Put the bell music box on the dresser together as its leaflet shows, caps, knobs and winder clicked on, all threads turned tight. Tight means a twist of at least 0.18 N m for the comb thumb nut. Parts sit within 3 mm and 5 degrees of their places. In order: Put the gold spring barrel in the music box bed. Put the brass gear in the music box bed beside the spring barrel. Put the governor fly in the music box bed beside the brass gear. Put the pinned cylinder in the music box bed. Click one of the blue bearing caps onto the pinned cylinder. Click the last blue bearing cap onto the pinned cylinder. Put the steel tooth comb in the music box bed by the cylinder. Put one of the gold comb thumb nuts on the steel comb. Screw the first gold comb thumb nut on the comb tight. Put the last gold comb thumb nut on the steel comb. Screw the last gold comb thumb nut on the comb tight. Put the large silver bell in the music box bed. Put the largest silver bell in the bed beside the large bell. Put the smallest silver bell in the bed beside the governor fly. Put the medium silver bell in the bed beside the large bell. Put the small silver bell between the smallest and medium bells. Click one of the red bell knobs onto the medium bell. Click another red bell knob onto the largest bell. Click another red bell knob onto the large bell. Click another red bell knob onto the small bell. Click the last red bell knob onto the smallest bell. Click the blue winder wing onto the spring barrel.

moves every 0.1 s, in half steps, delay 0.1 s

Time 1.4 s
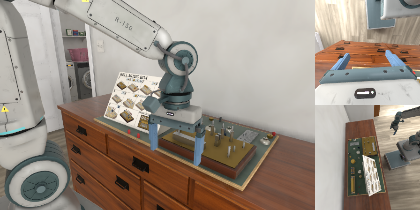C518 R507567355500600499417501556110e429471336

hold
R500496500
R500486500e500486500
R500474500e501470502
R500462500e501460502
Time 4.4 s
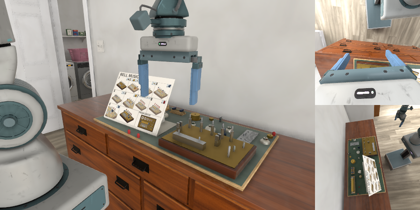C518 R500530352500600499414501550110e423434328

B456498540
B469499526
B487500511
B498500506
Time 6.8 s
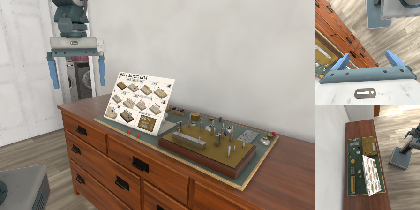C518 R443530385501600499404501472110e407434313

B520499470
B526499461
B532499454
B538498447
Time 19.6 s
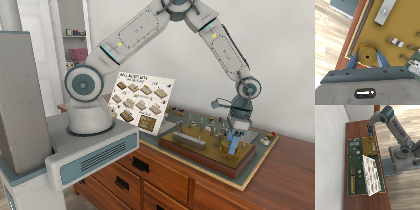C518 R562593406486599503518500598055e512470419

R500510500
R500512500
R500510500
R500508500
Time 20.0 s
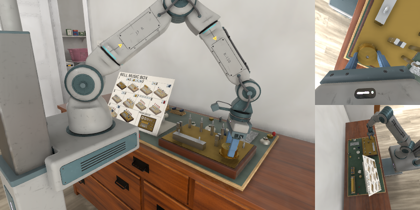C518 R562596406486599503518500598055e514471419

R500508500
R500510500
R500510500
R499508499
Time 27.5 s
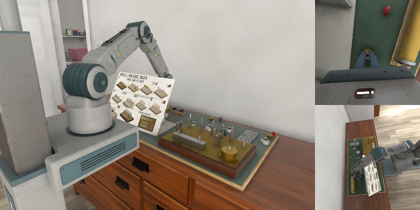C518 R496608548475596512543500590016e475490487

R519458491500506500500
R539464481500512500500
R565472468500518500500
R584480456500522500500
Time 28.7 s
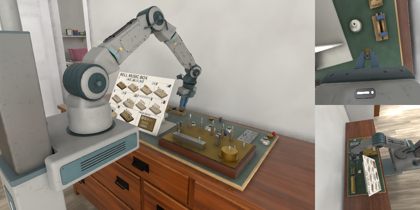C518 R537592521483596522578500562016e491479470

R570482420500532500500
R566482415500532500500
R561480412500532500500
R557480411500532500500
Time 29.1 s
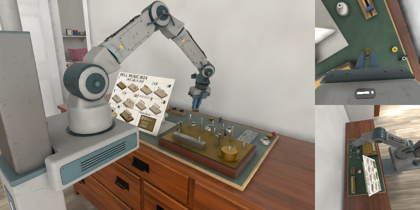C518 R552588504488596525591500542016e496475462

R551482408500532500500
R547482403500530500500
R540482401500530500500
R536482400500532500500
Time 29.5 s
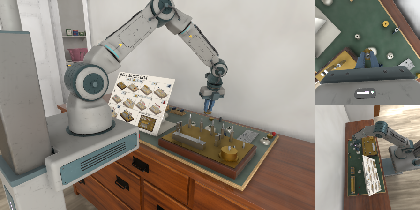C518 R564584484495596527598500519016e500471453

R531482397499532501500
R524482395499530501500
R521482395499528499500
R515486395499530499500
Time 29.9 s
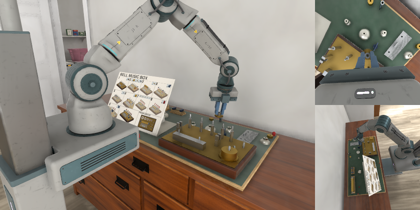C518 R570580461501596528600500496016e501467444

R511492393500530500500
R507498394500528500500
R504502397500526500500
R499514406500524500500
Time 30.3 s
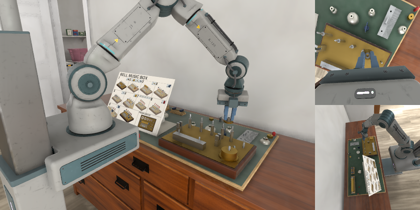C518 R573578438507596527597500474016e503464435

R497534416500522500500
R496548433499516501500
R499550455499510501500
R497544476500506500500
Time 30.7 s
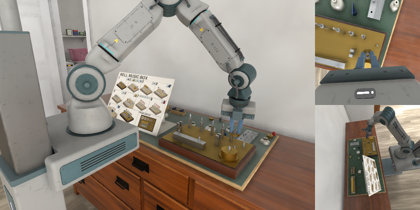C518 R572584420511596525591500459016e507465427

R498530491
R499516499
hold
hold
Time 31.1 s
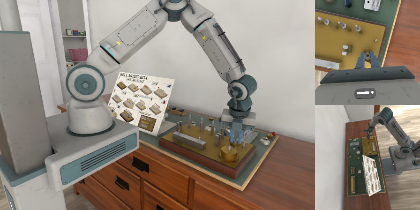C518 R572592417512596525590500457016e511469425

hold
hold
R500500500
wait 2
R499502499
R497504497
R497506497
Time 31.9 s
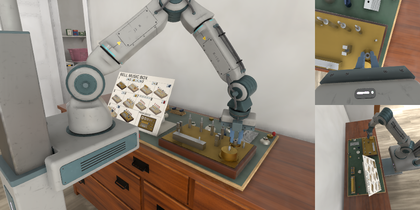C518 R572592417512596525590500457016e511469425

R499510499
R500512500
R500512500
R500510500
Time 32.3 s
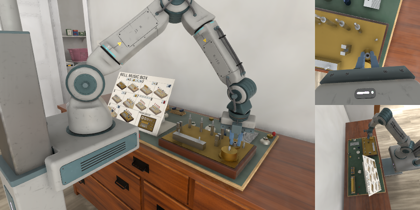C518 R572594416512596525590500457016e512470425

R500510500
R500510500
R500512500
R500512500
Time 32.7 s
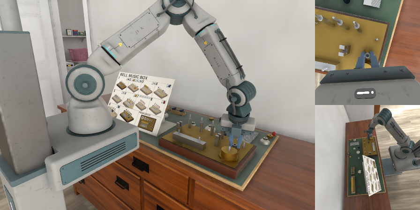C518 R572597417512596525590500457016e513471424

R500510500
R500510500
R500510500
R500508500
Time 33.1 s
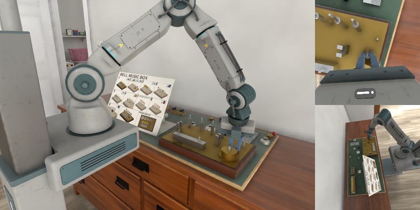C518 R572599416512596525590500457016e514473424

R500500500
hold
hold
hold
hold
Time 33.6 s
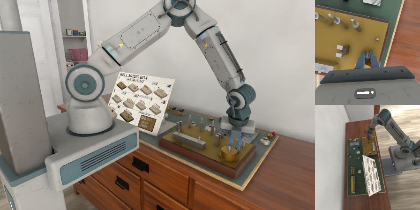C518 R572599416512596525590500457016e514473424

hold
R500500500500500500522
hold
hold
hold
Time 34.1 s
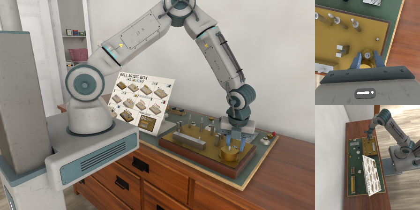C518 R572599416512596525590500457038e514473424

R499492501
R499474501
R500456503
R500442508
R506440527500502500500
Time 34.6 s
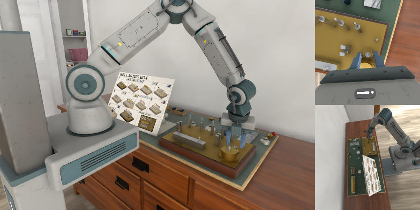C518 R571594417512596525590500457038e511470425

R511446557501504499500
R514458581504504499500
R516470598504504499500
R520484606504506499500
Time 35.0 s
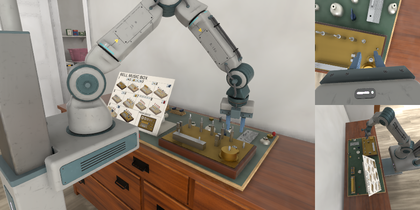C518 R574582428513596526589500455038e505464431

R522496610503506497500
R522508610503506497500
R520516609506506497500
R520520609506506497500
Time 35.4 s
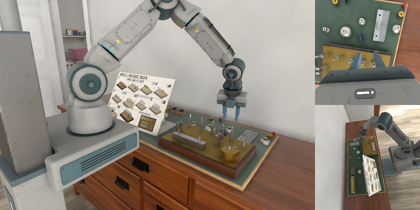C518 R578581451516595528587500451038e503467442

R520522609504506499500
R520522609503506497500
R520522609504506496500
R520522609504506496500
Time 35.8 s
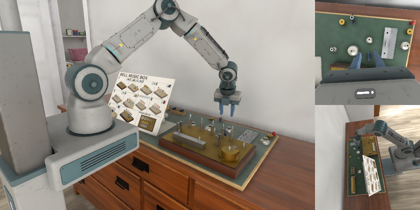C518 R583586475518594530585500447038e503475453

R520522609504506496500
R520522609504506496500
R519520604503506497500
R517522593503506497500
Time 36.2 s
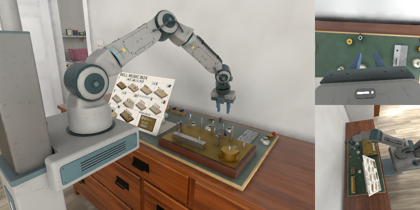C518 R587591498522592532582500443038e503486464

R512530570503504497500
R508532541
R505526517
R501516504
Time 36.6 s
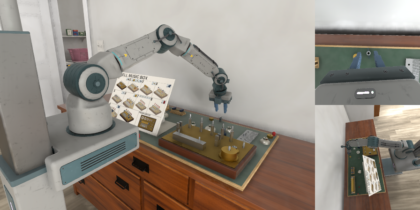C518 R590597514524592532581500441038e503498471

R500508500
hold
hold
R503510497501498501500
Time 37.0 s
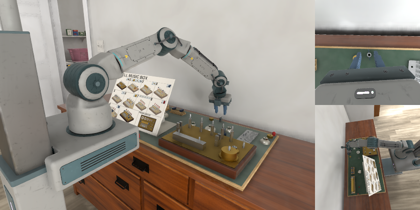C518 R590599515524592532581500441038e504500471

R504524496501494501500
R506536495500494500500
R503540497500496500500
R501534501
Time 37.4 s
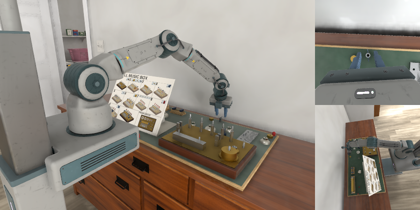C518 R591604514523591533582500443038e506503470

R501524499501498499500
R501512499
R499502499500500500500
hold
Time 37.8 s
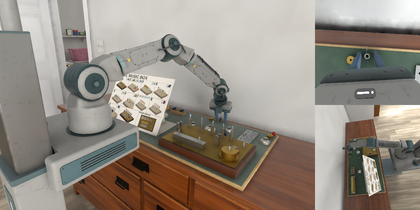C518 R591609514523591534583500444038e508506470

R500500500
R500500500500500500462
hold
hold
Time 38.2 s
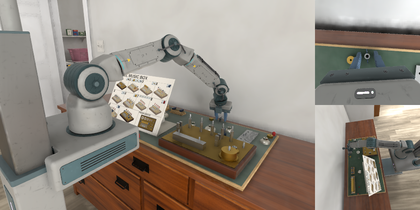C518 R591609514523591534583500444029e508507470

R500500500
R501498499
R500482497
R499466493500498500500
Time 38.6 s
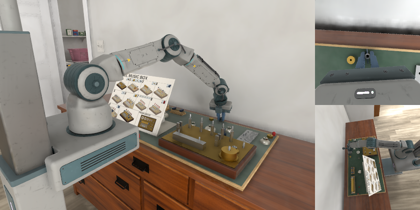C518 R591609514522591534583500444015e508506470

R497460476500488500500
R495464453500478500500
R495468432500470500500e515454457
R493472420500464500500
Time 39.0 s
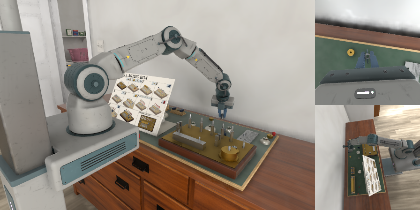C518 R591601507519591536589500454015e509499466

R493474418500462500500
R493474415500462500500
R493476415499462501500
R491476416499460501500
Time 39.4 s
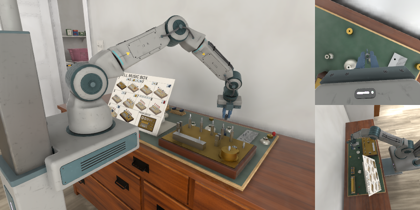C518 R589595489508591540598500481015e513490454

R491476416500460500500
R491474413500462500500
R493474415500462500500
R491474416500462500500
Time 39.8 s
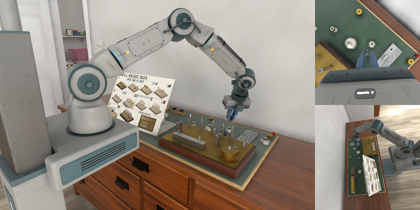C518 R587589470496591541600500510015e516485442

R491476416500462500500
R491476416499462501500
R491474416499460501500
R493476415500460500500
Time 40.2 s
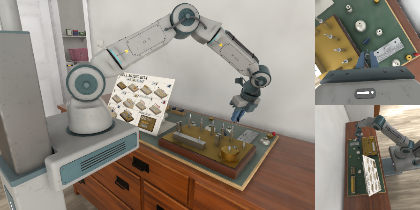C518 R585584452484591538592500538015e519483432

R493484415500462500500
R491494416500462500500
R493510420499464499500
R494524427499466499500
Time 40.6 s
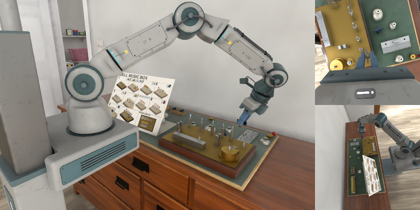C518 R583581433474591532578499563015e521484423

R494538449499476501500
R497546470499486501500
R499538487
R499524496
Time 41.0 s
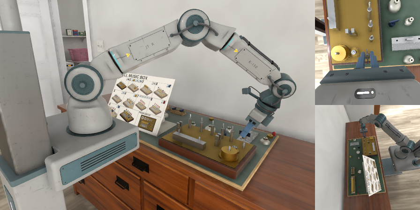C518 R582589424469591527567500575015e525489419

R499512499
hold
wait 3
R500500500
R503504497
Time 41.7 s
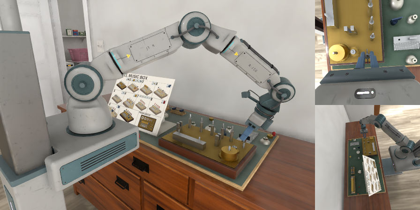C518 R582592423470591527567500574015e526491418

R503508497
R501510499
R500510500
R500510500
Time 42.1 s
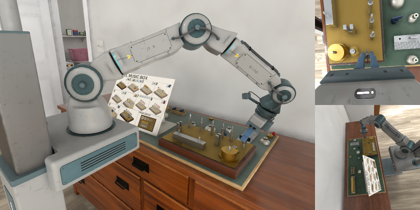C518 R583593423470591527567500574015e526492418

R500512500
R500512500
R500512500
R500510500
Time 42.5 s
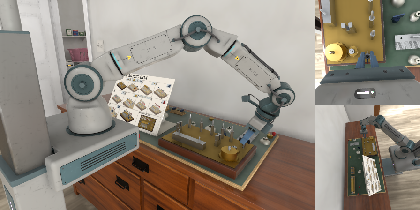C518 R582596423470591527567500574015e527494418

R500510500
R500510500
R500512500
R500512500
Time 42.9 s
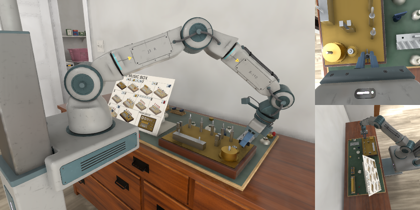C518 R583598423470591527567500574015e527495418

hold
R500500500
hold
hold
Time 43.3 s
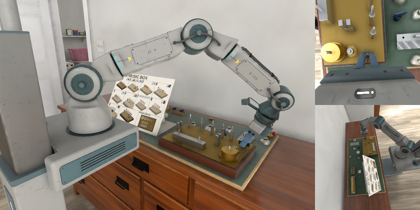C518 R583599423469591527567500574015e528496418

hold
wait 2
R500500500500500500540
R500500500500500500540
R500500500500500500537
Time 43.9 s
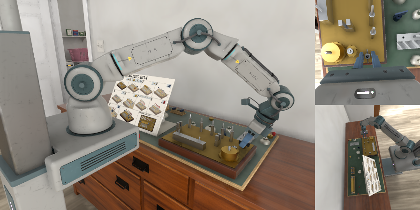C518 R583599423470591527567500574039e528496418

hold
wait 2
R500490500
R500472500
R495458507
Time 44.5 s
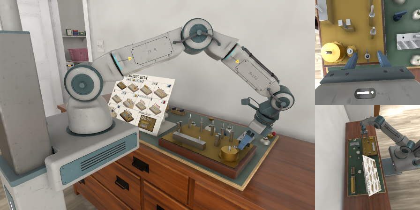C518 R583598423470591527567500574060e528495418

R491450517
R480450537
R466452561499500499500
R457458577
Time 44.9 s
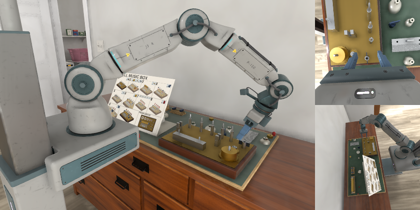C518 R581588427470591527567500574060e524488420

R455462584499500499500
R453472586
R450486591499500499500
R449496595
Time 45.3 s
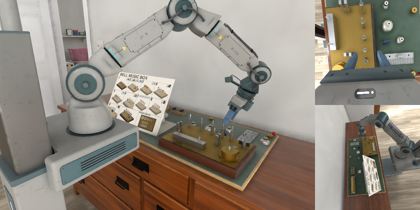C518 R571580444471592526567500574060e515476429

R447500597499500499500
R449500595
R449502595499500499500
R447502597499500499500
